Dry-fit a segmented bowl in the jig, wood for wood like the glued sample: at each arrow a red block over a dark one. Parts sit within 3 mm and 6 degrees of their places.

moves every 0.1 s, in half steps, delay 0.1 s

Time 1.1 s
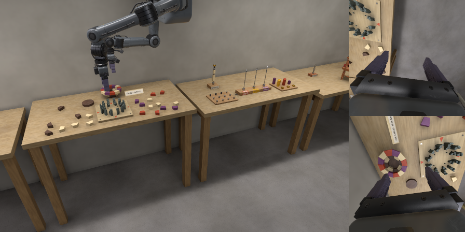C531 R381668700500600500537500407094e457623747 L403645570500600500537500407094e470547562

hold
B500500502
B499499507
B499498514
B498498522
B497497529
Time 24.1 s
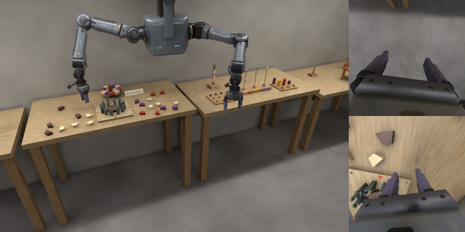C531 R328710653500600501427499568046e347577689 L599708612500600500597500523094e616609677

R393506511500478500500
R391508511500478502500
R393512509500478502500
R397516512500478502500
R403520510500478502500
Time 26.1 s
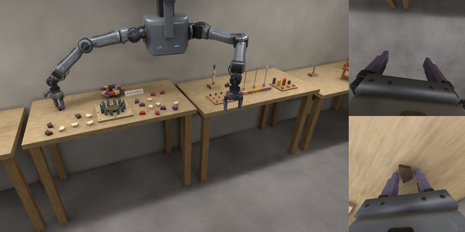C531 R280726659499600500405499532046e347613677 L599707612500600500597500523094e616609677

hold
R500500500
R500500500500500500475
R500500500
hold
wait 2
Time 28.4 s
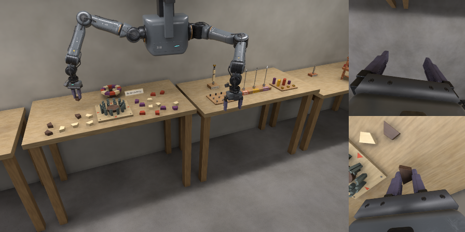C531 R322705656499600500400499506029e349571688 L599708612500600500597500523094e616609677

R608500495500484498500
R608500495500484500500e502492506
R608500495500484500500
R606500495500484498500
R606502495502486498500
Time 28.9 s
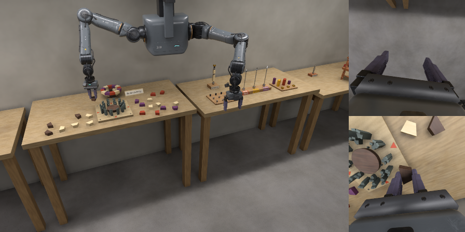C531 R352705655499600500400499490029e350567689 L599707612500600500597500523094e616609677

R606500495500486500500
R606500495500484500500
R604500495500484500500
R600500494500484500500
R586502496500484498500
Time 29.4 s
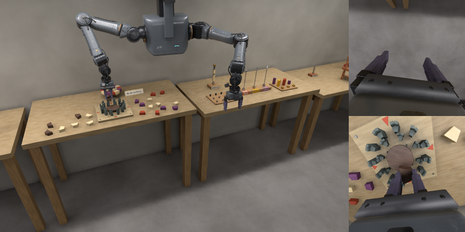C531 R384705653499600499403499474029e348577683 L599708612500600500597500523094e616609677

R570506497502484498500
R546512498502488500500
R526516497500492500500
R512514499
R502508500500498500500
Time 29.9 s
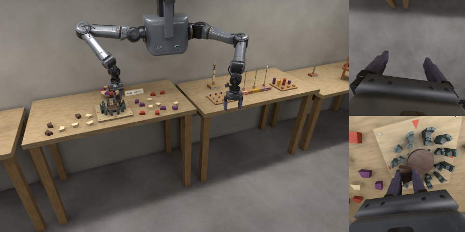C531 R396707652500600500407500464029e346587678 L599707612500600500597500523094e616609677

R498504500
hold
hold
hold
R502518500
R502536498
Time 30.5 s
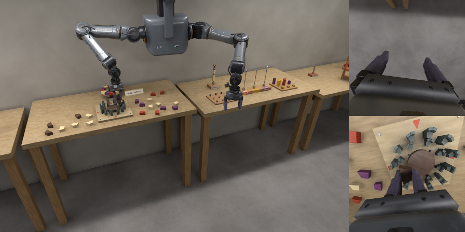C531 R396708652500600500407500464029e346589678 L599708612500600500597500523094e616609677

R502536500
R500528500
R500520500
R500514500
R500508500
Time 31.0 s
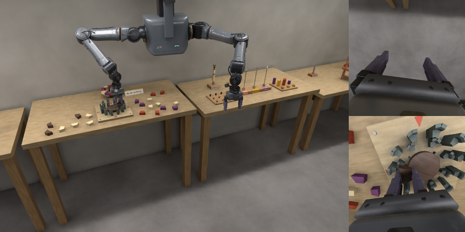C531 R396716652500600500407500464029e346596676 L599708612500600500597500523094e616609677

hold
hold
R500502500500500500510
R500502500500500500505
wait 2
R500500500
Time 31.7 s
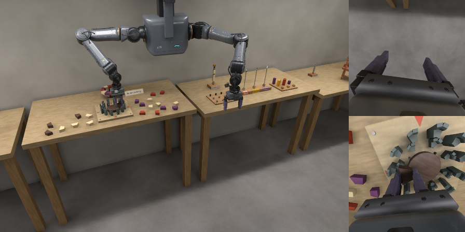C531 R396717652500600500407500464034e346597676 L599708612500600500597500523094e616609677

hold
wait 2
R500488500
R496474498500498500512
R480468493500496500500
R459468486500494500500
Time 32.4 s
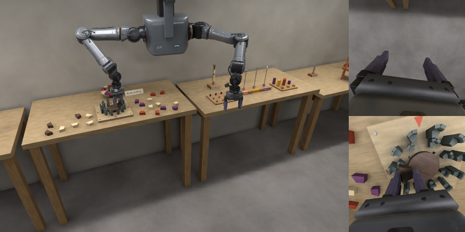C531 R395714652500600500407500463034e346592677 L599707612500600500597500523094e616609677

R433480477500492500500
R415492472500490500500
R409498470500490500500
R407500468500490500500e501478516
R407500470500488500500
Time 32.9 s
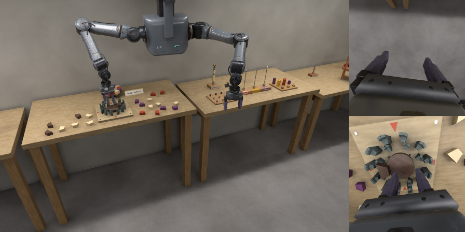C531 R377710646500600500410500456046e347581680 L599708612500600500597500523094e616609677

R407500470498488500500
R407500470500490502500
R407502470500490502500
R409506470500488500500
R409508470500488500500
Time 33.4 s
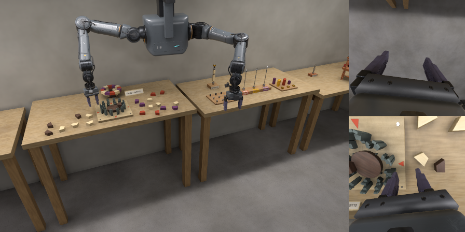C531 R348710636500600500416500446046e347581681 L599707612500600500597500523094e616609677

R413514470500490500500
R419524474500490500500
R435532479498490502500
R455538486498490502500
R476536491500492500500
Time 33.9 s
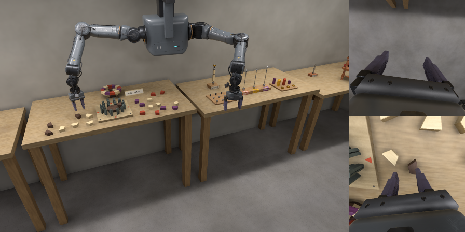C531 R327717629500600500422499437046e346592677 L599708612500600500597500523094e616609677

R490528496500494500500
R496518498500496502500
R498510500
hold
hold
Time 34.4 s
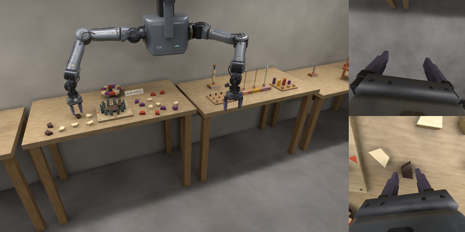C531 R325722629500600500425500434046e346597675 L599707612500600500597500523094e616609677

hold
R500512500
R500522500
R502522500
R500514500
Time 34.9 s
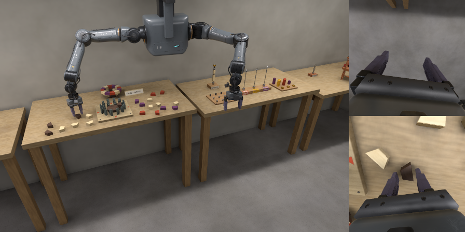C531 R325726629500600500425500434046e346600675 L599707612500600500597500523094e616609677

hold
hold
R500500500500500500475
hold
hold
hold
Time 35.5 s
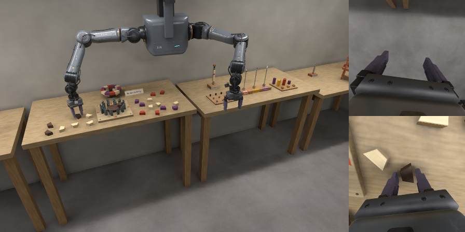C531 R325727629499600500425499434044e346601675 L599707612500600500597500523094e616609677

hold
hold
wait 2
R500486500
R502470500
R506452500500504500500
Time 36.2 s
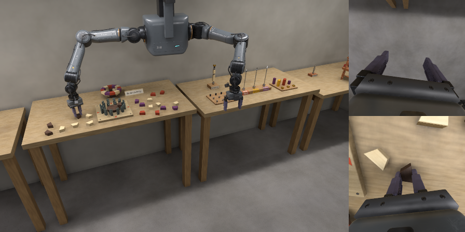C531 R325724629499600500425499434029e346598675 L599707612500600500597500523094e616609677

R516438505500508500500
R538432512500512500500
R559436519500514498500
R577452525500514498500e507444526
R589470528500514498500
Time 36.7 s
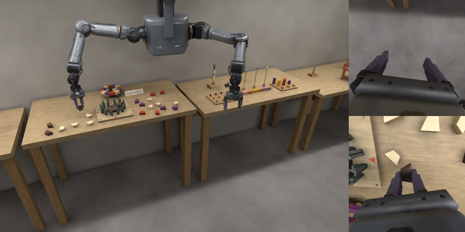C531 R335708632499600499419499442029e348579681 L599708612500600500597500523094e616609677

R593486530502514500500
R593494528502516500500
R593498528500516498500
R589500528500514498500
R575502523500514500500
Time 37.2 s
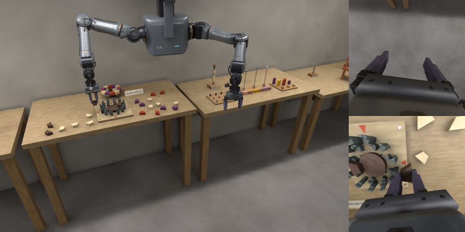C531 R361705640499600500411499454029e348575683 L599707612500600500597500523094e616609677

R561506517500514500500
R542512512500510500500
R522516507500508500500
R508512504
R502508502
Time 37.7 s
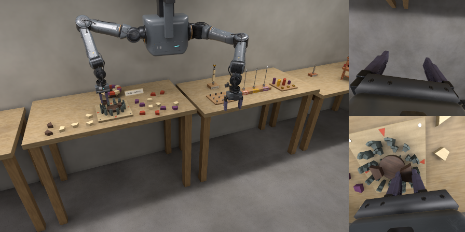C531 R373708644499600500407499464029e348579682 L599707612500600500597500523094e616609677

R500504500
hold
hold
R500518498
R500536498
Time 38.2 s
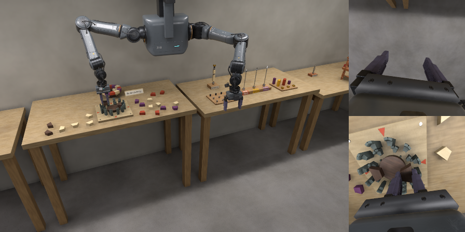C531 R373709644499600500407499464029e348579682 L599708612500600500597500523094e616609677

R502536498
R500528500
R500522500
R500514500
R500508500
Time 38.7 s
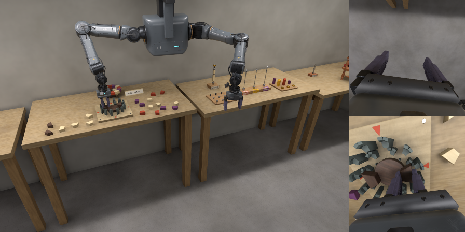C531 R373717643499600500407499464029e346587679 L599708612500600500597500523094e616609677

hold
hold
R500502500500500500510
R500502500500500500505
hold
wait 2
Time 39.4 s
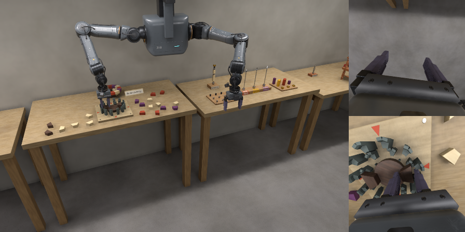C531 R373718643499600500407499464039e346588679 L599708612500600500597500523094e616610677

hold
hold
hold
R500486500
R496472500500500500512
R478462503
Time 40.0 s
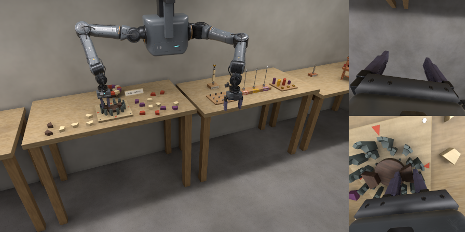C531 R373716643499600500407499464034e347587679 L599707612500600500597500523094e616609677

R458458508500498500500
R431460515500496500500
R413466520500494498500e513444529
R405470522500494498500e511456528
R403470520500496500500e511462521
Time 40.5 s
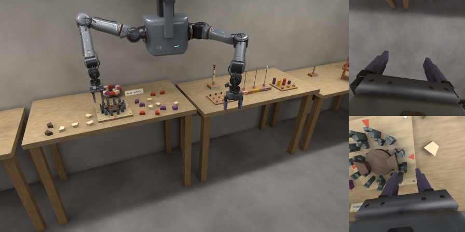C531 R356705647500600500408500460046e350570686 L599707612500600500597500523094e616609677

R403470520500496500500
R403472520500494500500
R403472520500494502500
R405472520500496502500
R403472522500496500500
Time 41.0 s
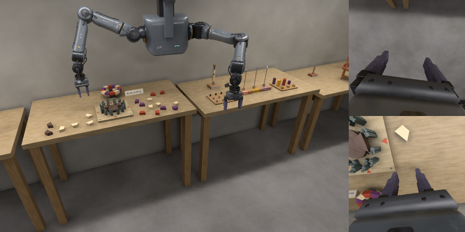C531 R329697653499600500410499456046e352563689 L599708612500600500597500523094e616609677

R403472522500494500500
R405472520500494500500
R405472520500496500500
R403472520500496500500
R403472522500494502500
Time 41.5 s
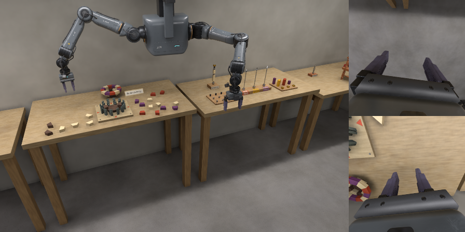C531 R305690658500600500412500452046e352564688 L599707612500600500597500523094e616609677

R405472522500494502500
R405472520500496500500
R407474518500496500500
R411474520500494502500
R421476517500494502500
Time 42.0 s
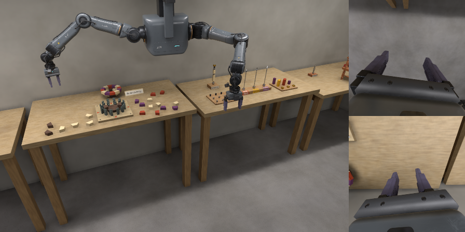C531 R278682663500600500415500448046e348575684 L599707612500600500597500523094e616609677

R433482513
R454488510500498502500
R468490507500498502500
R480494503500498500500
R490498502
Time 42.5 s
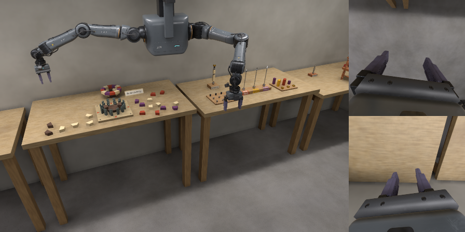C531 R262677667500600500417499445046e345589683 L599707612500600500597500523094e616609677

hold
hold
hold
B501500500
B507501502
B520502505
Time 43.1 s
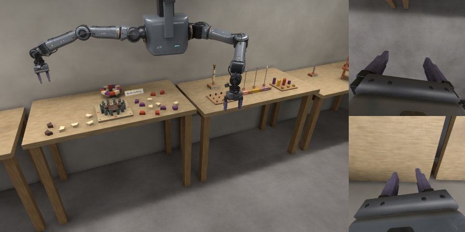C531 R261677667500600500417500444046e346592681 L599708612500600500597500523094e617609676

B534503508
B545505510
B553506512
B558506514
R500500498 B559506514
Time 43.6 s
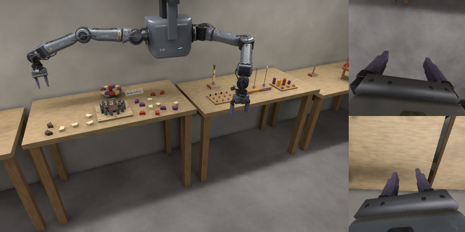C531 R270677642500600500419500442046e353592659 L609708597500600500596500526094e625609662

B556506513
B549506512
B540504510
B528503507
B513501503
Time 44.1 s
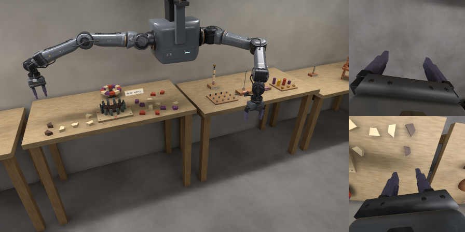C531 R285677601500600500422500438046e368592622 L627707574500600500595500531094e639609640

hold
hold
hold
hold
hold
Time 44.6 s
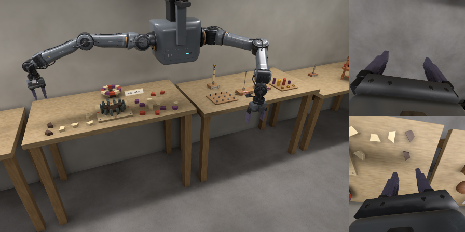C531 R285677599500600500422500438046e368592622 L627708574500600500595500532094e639609640

hold
R502498496
R502498492
R502498494
R502500496500498500500
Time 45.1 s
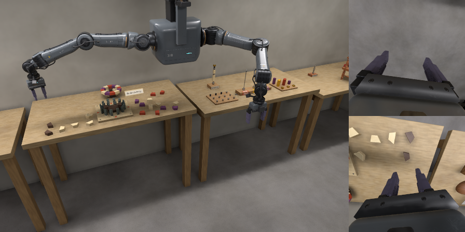C531 R286676598500600500422500438046e368591621 L627707573500600500595500532094e639609639

hold
hold
hold
R500506500 L500506500
R500516500e500520500 L500516500e500516500
R500528500e500532500 L500528500e500530500
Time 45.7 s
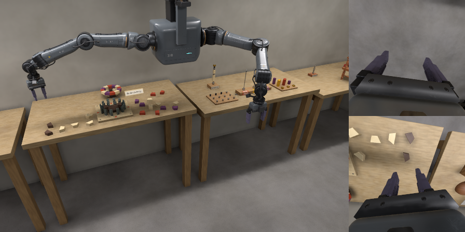C531 R286677598500600500422500437046e368591621 L627708573500600500595500532094e639610639

R500536500e500538500 L500538500e500540500
R500544500e500544500 L500544500e500544500
R500554500e500552500 L500554500e498550500
R500552500e500550500 L500552500e498548500
R500544500e500544500 L500544500e500542500
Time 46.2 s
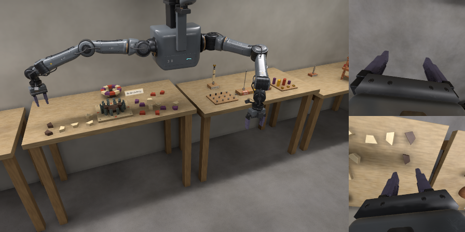C531 R286690598500600500422500437046e368606621 L627721573500600500595500532094e638623639

R500540500e500540500 L500540500e500540500
R500536500e500538500 L500538500e500538500
R500538500e500538500 L500538500e500538500
R500538500e500538500 L500538500e500538500
R500536500e500536500 L500534500e500536500
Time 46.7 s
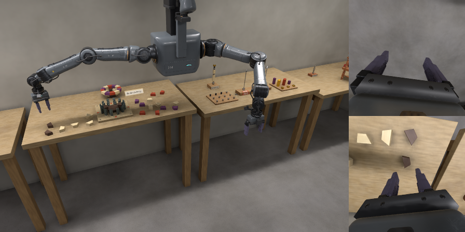C531 R286701598500600500423500437046e368617621 L627732573500600500595500532094e638634639

R500534500e500534500 L500532500e500534500
R500534500e500534500 L500534500e500534500
R500534500e500534500 L500536500e500534500
R500536500e500536500 L500536500e500536500
R500534500e500536500 L500534500e500536500
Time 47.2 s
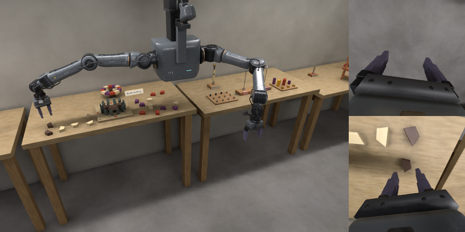C531 R286710598500600500422500437046e368625621 L627741573500600500595500532094e638642639

R500534500e500534500 L500534500e500534500
R500534500e500532502 L500534500e500532500
R500536500e500534500 L500534500e502536500
R500530500e500532500 L500530500e502536502
R500520500e500524500 L500520500e502526502
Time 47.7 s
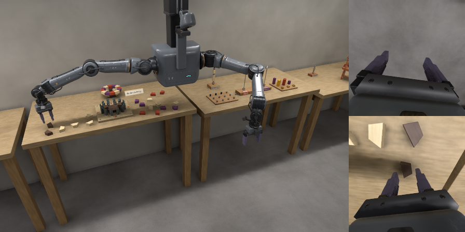C531 R286721598500600500423500437046e368636621 L627752573500600500595500532094e639654639

Re500514500 L500510500
hold
hold
hold
hold
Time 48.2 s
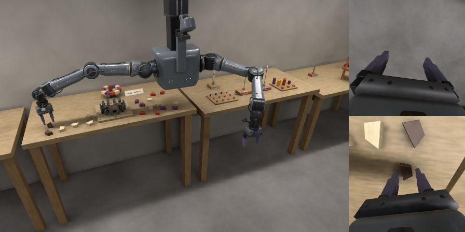C531 R286722598500600500422500437046e368638621 L627754573500600500595500532094e639656640

R500514500
R500524500500502500500
R500524500
R500516500
hold
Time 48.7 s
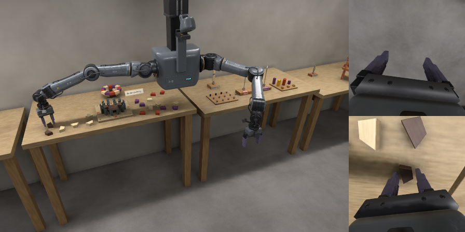C531 R286727598500600500422500438046e368642621 L627754573500600500595500532094e639656640

R500502500
R500502500500500500475
hold
hold
hold
hold
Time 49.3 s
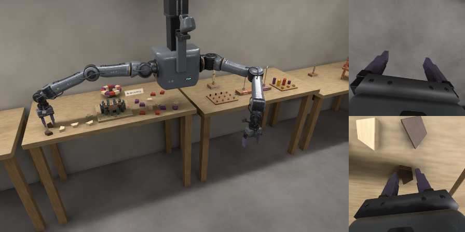C531 R286727598500600500422500438040e368642621 L627754573500600500595500532094e639656640

hold
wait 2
R500496500 L500496500
R500488500e500486502 L500488500e498486498
R500476500e500472502 L500476500e498472498
R500464500e500462500 L500466498e500464500
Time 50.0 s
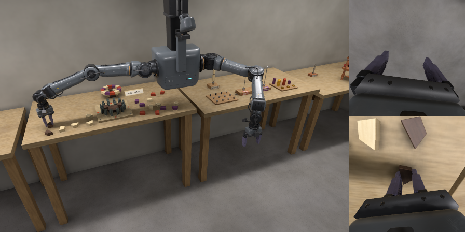C531 R286726598500600500422500437029e368640621 L627752574500600500595500532094e639654640

R500456500e500456500 L500458500e502460502
R500448500e500452500 L500448500e502454502
R500452500e500454500 L500450500e502456502
R500458498e500458500 L500458500e500460500
R500460500e500460500 L500462502e500460500
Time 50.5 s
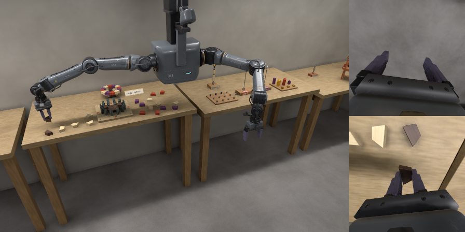C531 R286712598500600500422500438029e368626621 L627739573500600500595500532094e639641640

R500464500e500462500 L500464500e500462500
R500464500e500462500 L500464500e500464500
R500462500e500460500 L500462500e500460500
R500460500e500462500 L500462500e500460500
R500464500e500466500 L500464500e500464500
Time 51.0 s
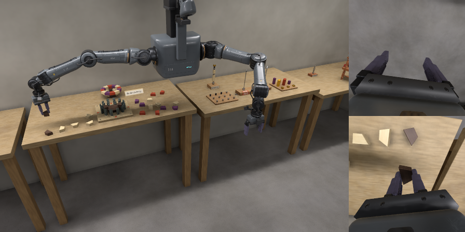C531 R286701598500600500422500437029e368615621 L627728573500600500595500532094e639630640

R500466500e500466500 L500466500e500466500
R500468502e500466500 L500466500e500466500
R500466500e500466500 L500466500e500466500
R500468500e500468500 L500468500e500468500
R500468500e500468500 L500468500e500468500
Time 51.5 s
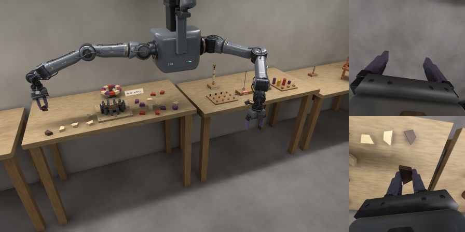C531 R286692598500600500422500438029e368607621 L627719573500600500595500532094e639622640

R500472500e500472500 L500472500e498470498
R500482500e500480500 L500484500e496474496
R502494500500500500490e500492500 Le496488496
R500500500
hold
